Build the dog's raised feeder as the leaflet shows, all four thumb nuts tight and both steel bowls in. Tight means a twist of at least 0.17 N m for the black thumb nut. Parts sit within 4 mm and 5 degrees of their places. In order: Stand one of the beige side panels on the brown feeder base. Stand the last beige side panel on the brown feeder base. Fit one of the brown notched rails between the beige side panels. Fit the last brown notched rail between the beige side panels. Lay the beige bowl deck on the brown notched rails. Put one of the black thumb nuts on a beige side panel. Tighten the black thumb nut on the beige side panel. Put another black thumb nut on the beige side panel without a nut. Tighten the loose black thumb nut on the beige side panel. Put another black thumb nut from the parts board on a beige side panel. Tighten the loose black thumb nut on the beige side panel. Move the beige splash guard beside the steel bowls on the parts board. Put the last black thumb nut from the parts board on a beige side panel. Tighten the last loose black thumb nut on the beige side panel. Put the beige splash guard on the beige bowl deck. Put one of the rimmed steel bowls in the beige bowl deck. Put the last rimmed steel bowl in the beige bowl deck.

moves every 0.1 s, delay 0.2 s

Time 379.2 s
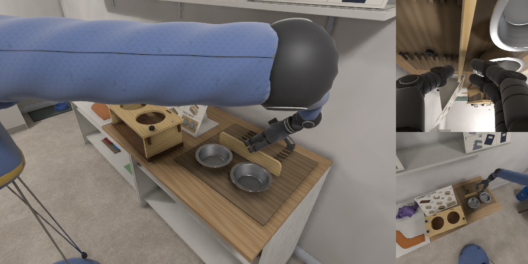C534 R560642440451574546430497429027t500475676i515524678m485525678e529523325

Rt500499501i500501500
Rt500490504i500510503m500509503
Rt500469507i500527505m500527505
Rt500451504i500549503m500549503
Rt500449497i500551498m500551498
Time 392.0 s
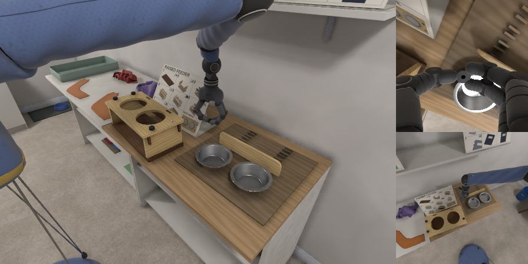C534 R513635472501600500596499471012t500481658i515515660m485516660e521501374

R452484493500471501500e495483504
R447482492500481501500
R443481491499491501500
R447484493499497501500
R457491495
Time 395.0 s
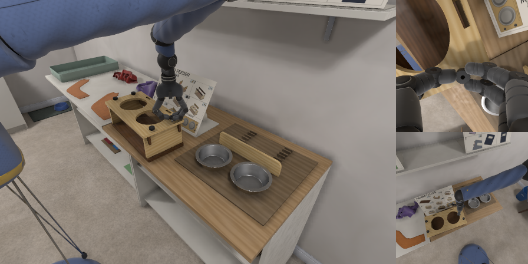C534 R472630470500600500598500518011t500480658i515514659m485515659e516493384

R499493496
R499494492
R499496491
R500499491
hold
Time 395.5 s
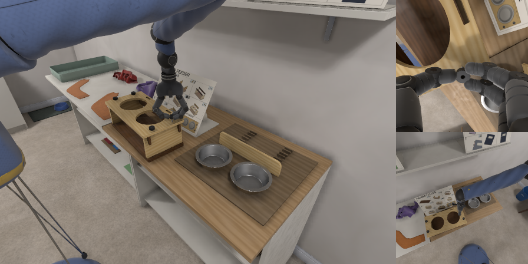C534 R472628468500600500598500518012t500480658i515514659m485515660e517492382

hold
hold
R498499505
R497499510500500499500
R497500510
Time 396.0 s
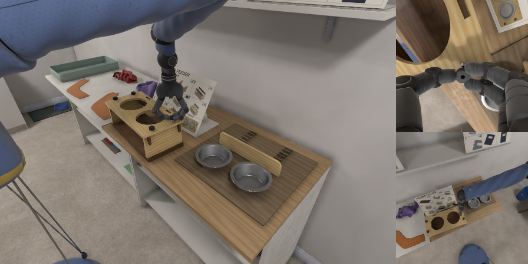C534 R472628466500600500598500518012t500480658i515514659m485515660e517492380

R497501506
R499501502
R499501500
R499501499
R499502500
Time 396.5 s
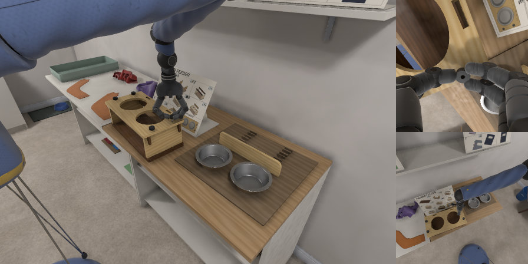C534 R472629470500600500598500518012t500480658i515514659m485515660e516492384

R499503500
R498504500
R498504500
R499505500
hold
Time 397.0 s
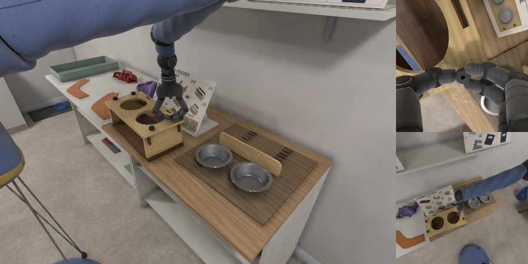C534 R472630470501600500598499518011t500480657i515514659m485514659e516493384

hold
R499500499
R498497499
R498496499
R499494499e500496498
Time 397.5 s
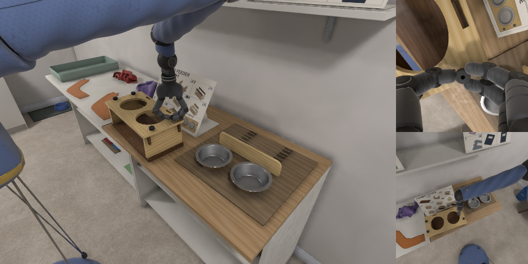C534 R472630470500600500598499518011t500480658i515514659m485514659e516493384

R499493496
R499494493t500508497i500494497m500493496
R500497490
R500498491
hold
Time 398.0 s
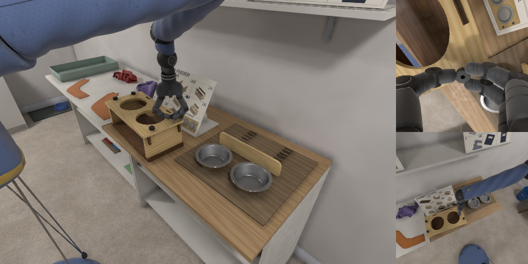C534 R472628468501600500598499518011t500480658i515514659m485515659e516491383

R499499499
hold
hold
hold
R498499504
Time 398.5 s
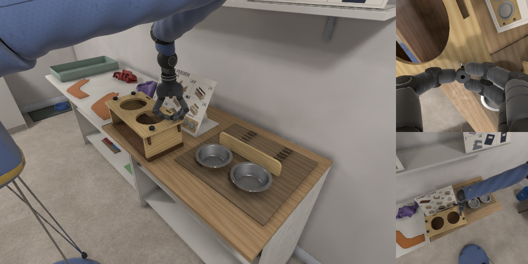C534 R473628466500600500598499518011t500480658i515514659m485515659e517491381

R497500508
R496501508
R497501505
R498500502
R499500500
R499502500
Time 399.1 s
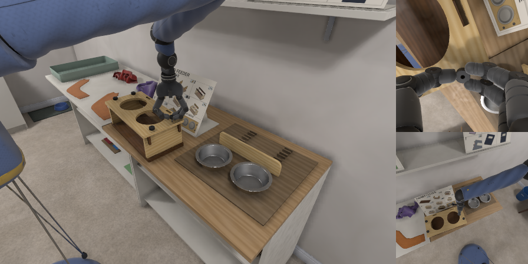C534 R472629469500600500598500518011t500480658i515514659m485515659e516492384

R498503500
R498503500
R498504500
R499505500
hold
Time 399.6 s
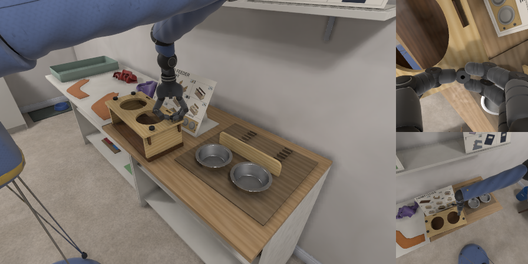C534 R472630469500600500598499518011t500480658i515514659m485514659e516493384

R499504499
hold
hold
R498501499
R498497499
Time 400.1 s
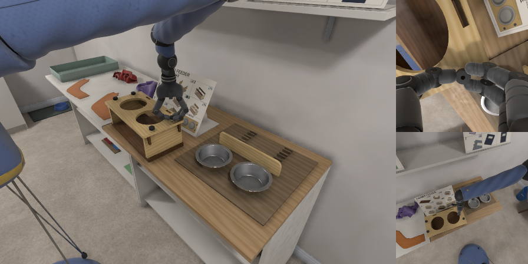C534 R472630469500600500598500519011t500481657i515514659m485514658e516493384

R499495499
R499494499
R499494496
R499495493
R500496491
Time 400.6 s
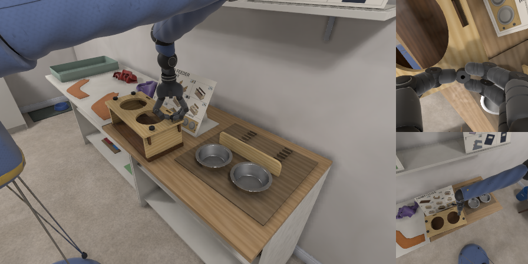C534 R472629469500600500598500518011t500480658i515514659m485515659e516493384

R500498491
hold
hold
hold
R497499506500500501500
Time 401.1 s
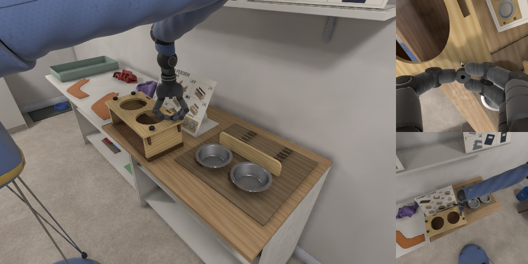C534 R473628466500600500598499519011t500480658i515514659m485515659e517492380

R497499512
R497500511
R497501507
hold
R498500500
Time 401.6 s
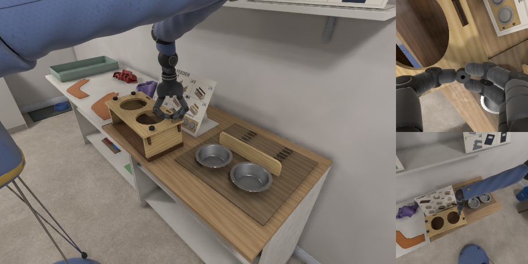C534 R472629469499600500598501518011t500480658i515514659m485515659e516493383

R499502499
R499503500e498501504
R499503500e498501504
R498504500e500504502
R498505500e501507501
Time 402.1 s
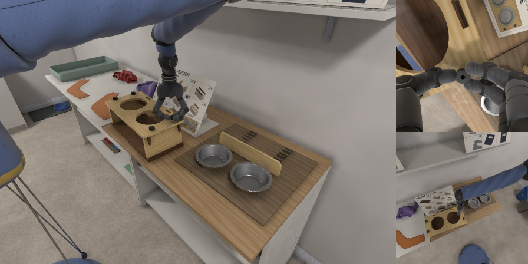C534 R472630470499600500598500518011t500480658i515514659m485515659e516493384

Rt500508496i500494498m500494499
R499504499
hold
hold
R498500499
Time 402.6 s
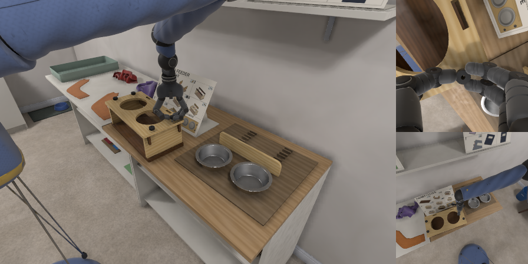C534 R472631470500600500598500518011t500481657i515514660m485515658e516493385

R498497499
R498496499
R498494499
R499494496
R500494492
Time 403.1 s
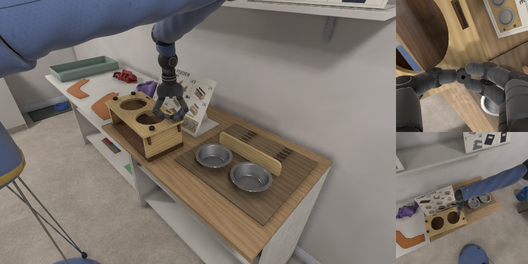C534 R472630470499600500598500518011t500481657i515514660m485515660e516493384

R500496490
R500498492
R499499495499500500500
hold
hold
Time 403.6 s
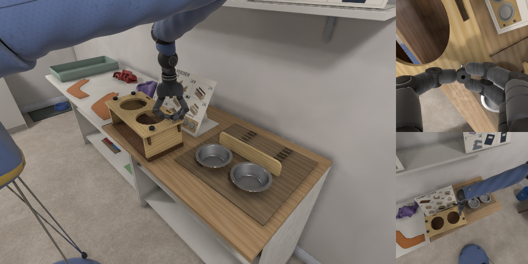C534 R473628467499600501598500518011t500481657i515514660m485515660e517492381

hold
R497500504
R496500509501500499500t500507497i500493496m500493496
R496501509
R496501506
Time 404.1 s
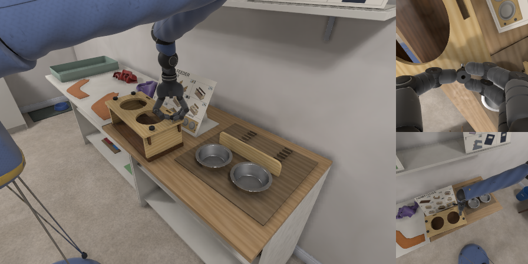C534 R472628467499600500598501518011t500481657i515514660m485515660e517492381

hold
R499500500
R499502499
R499503500
R499503500
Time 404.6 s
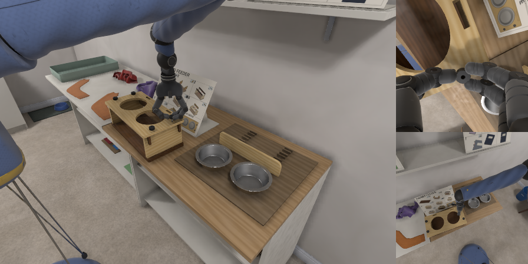C534 R472629470500600500598500518011t500481658i515514659m485515659e516492384

R499504500
R499505500
R499505500
hold
hold
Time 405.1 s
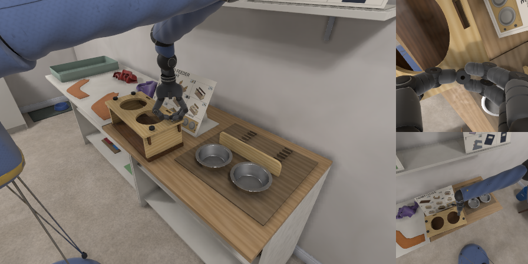C534 R472631470500600501598500518011t500480657i515514659m485514657e516493384

R499500499
R499497499t500508498m500495500
R499496499
R499494499
R499494496
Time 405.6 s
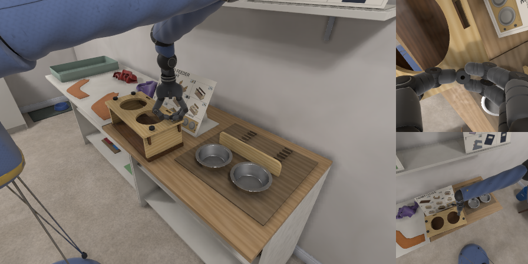C534 R472630470500600500598500518011t500480658i515514659m485515658e516493384

R499494493t500508496m500493496
R500496491t500505498i500496499m500495498
R500498491
hold
hold
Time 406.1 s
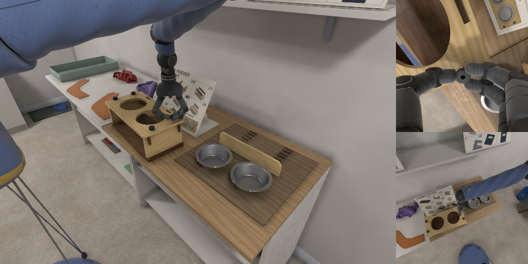C534 R472628467500600501598500518011t500481659i515514659m485515659e517492381

hold
hold
R499499504
R499499509499500500500
R498499509
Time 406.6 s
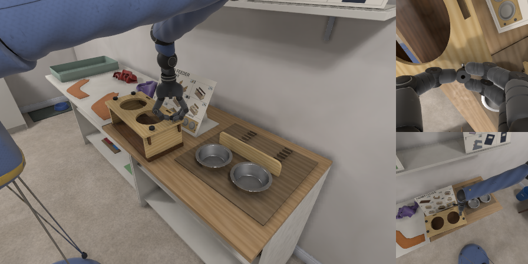C534 R472629466500600501598500518012t500480659i515514660m485515660e517492380

R497500506
R498501503
R499501501
R499501499
R499502499
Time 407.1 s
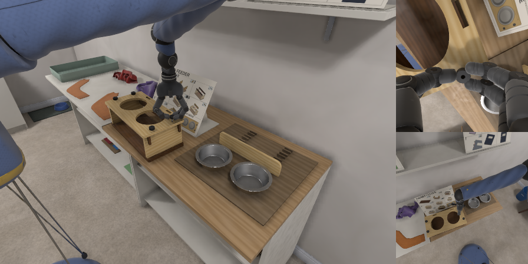C534 R472629470500600499598500518012t500480659i515514660m485515660e516493384

R498503500
R498504500t500506497i500495497e500502502
R499505500i500494497m500494497
Rt500507497i500493497m500493497
R498504499
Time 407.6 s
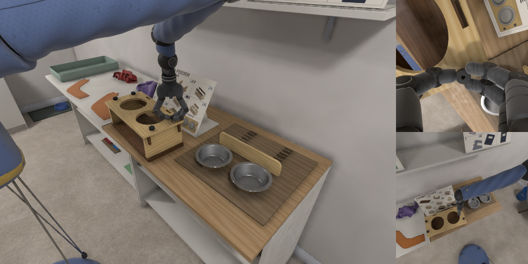C534 R472630470500600500598500518011t500481658i515514660m485515659e516493385

hold
hold
R498500499
R498497499
R498495499
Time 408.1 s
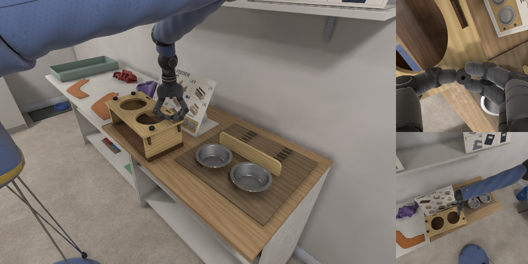C534 R472631470500600500598500518011t500481657i515514659m485515658e516493385

R498494499
R499493496
R500494492
R500497491
R500499492
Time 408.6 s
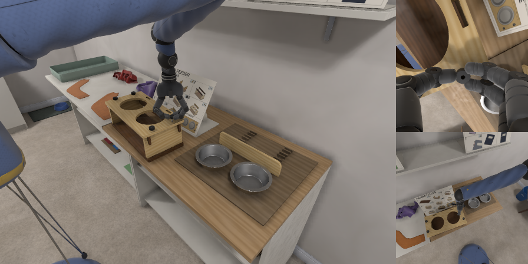C534 R472629469500600500598500518011t500480658i515514660m485515659e516492384

R499499495
hold
hold
hold
R498500503
